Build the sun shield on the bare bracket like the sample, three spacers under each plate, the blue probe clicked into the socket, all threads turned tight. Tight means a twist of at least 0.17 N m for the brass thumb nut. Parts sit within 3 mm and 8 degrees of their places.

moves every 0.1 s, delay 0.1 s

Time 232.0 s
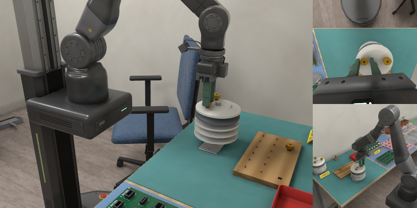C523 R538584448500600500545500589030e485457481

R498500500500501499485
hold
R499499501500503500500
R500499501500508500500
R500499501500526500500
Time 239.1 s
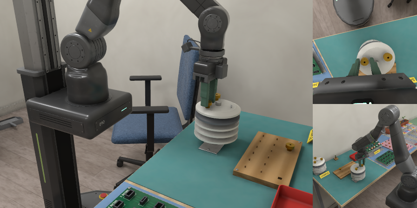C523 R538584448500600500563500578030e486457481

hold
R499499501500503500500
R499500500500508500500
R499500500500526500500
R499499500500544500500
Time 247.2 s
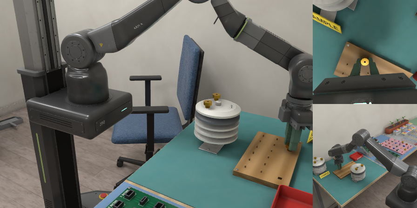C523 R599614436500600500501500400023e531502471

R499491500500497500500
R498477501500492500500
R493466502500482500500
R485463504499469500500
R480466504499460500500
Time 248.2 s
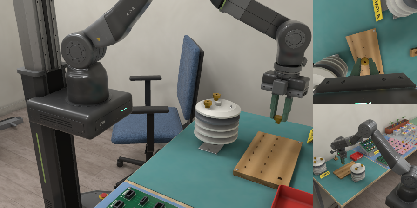C523 R587591439500600500580500440022e517482475

R476484506500456500500
R476484506500456501500
R474485506500456501500
R473485506500456500500
R471484507500456500500
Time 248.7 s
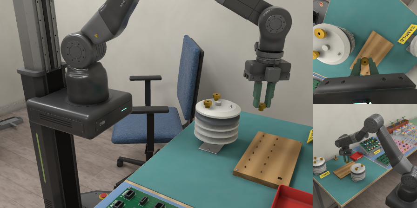C523 R574583443500600500599500517022e507471478

R468484508500456500500
R467487508500460500500
R469491508500468500500
R477495506500479501500
R489498503500490501500
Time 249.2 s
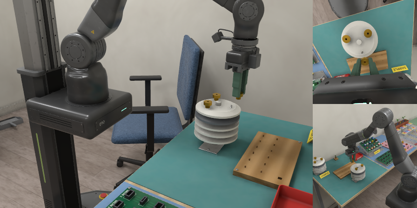C523 R558576447501600500561500579022e493461481

hold
hold
R499499500
hold
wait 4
R499505499
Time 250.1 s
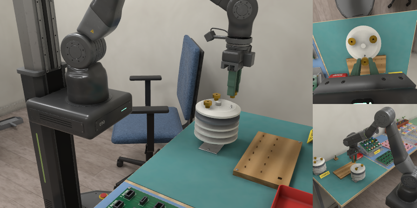C523 R555576447500600500554500584022e491460482

R498511499
R498513499
R499510500
R499507500
R499506500
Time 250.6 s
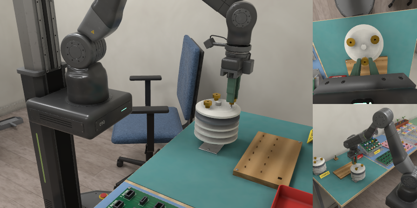C523 R555581447500600500554500584022e494462481

R499505500
R499503501500504500500
R499501500500525499500
R499501501500547499500
R499501501500558500500
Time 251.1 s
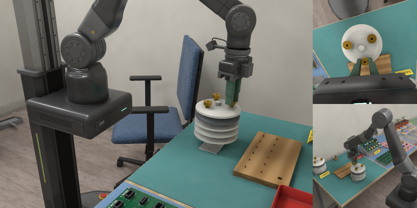C523 R555583447500600500573500568022e495462480

R499501501500561500500
R499501501500561500500
R499501501500561500500
R499501501500561499500
R499501501500560499500
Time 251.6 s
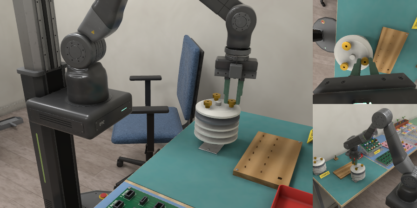C523 R555583447500600500594500465022e495462480

R499501501500560500500
R499501501500561500500
R499501501500561500500
R499501501500561500500
R499501501500561500500
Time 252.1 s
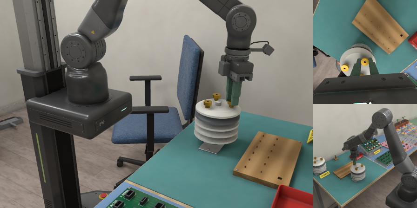C523 R555583447500600500521500402022e495462480

R499501501500561500500
R500501501500561500500
R500501501500561500500
R500501501500560500500
R500501501500560500500
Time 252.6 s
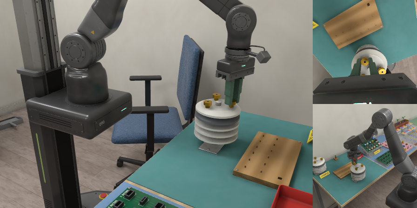C523 R555583447500600500415500448022e495463480

R500501501500561500500
R500500501500561500500
R499500500500561500500
R499500500500561500500
R499500500500560500500
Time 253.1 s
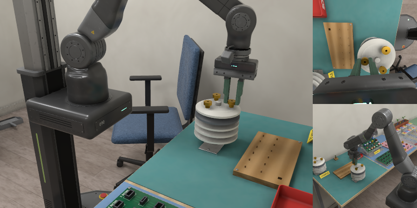C523 R555583447500600500416500554022e495463480

R499500501499560500500
R499500501499561500500
R499500501500556499500
R499500500500535499500
R499500500500513500500
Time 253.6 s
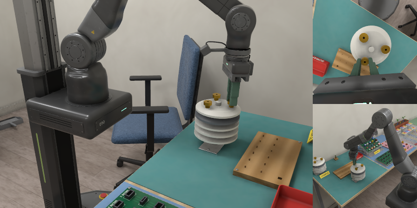C523 R555583447500600500505500600022e495462480

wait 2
R500500501500500500510
R500499501500499500508
R500499501500497500500
R500499501500492500500
R499499501500473500500
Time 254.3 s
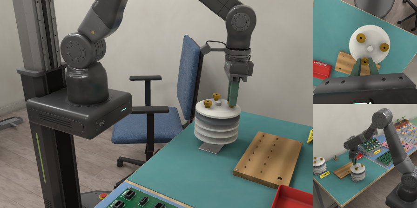C523 R555583447500600500509500600022e495462480

R498499501500454500500
R498499500500445500500
R499499500500444500500
R499500500500444500500
R499500500500443500500
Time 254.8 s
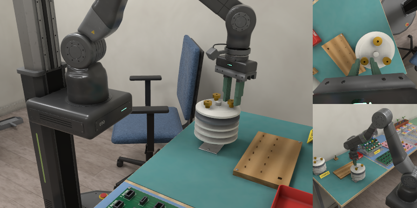C523 R555583447500600500436500577030e495462481

R499499500500443500500
R499499499500443500500
R499499499500444500500
R499500500500444500500
R499499500500443500500
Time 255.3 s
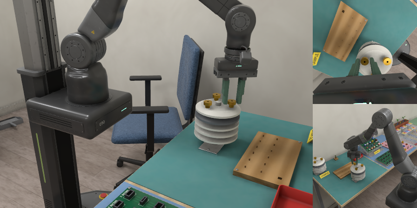C523 R555583447500600499400500492030e495462481

R499499500500443500500
R500499500500443500500
R500500500500443500500
R499500500500444501500
R499499500500444500500
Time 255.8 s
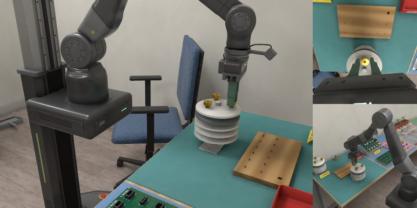C523 R555583447500600500468500405030e495462480

R499499501500443500500
R499499501500443500500
R500499501500443500500
R500499500500444500500
R499500500500444500500
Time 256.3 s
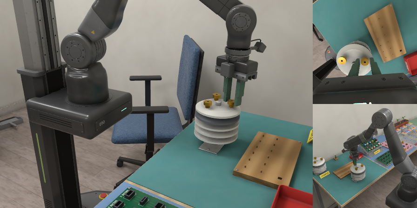C523 R556583447500600500566500425030e495462480

R498500500500443500500
R498499501500443500500
R499499501500444500500
R499499501500444500500
R499500500500443500500
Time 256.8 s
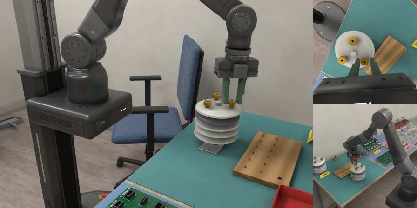C523 R555583447500600500600500510030e495463481

R499499500500443499500
R499499500500447499500
R499499500500467500500
R499500500500488500500
hold
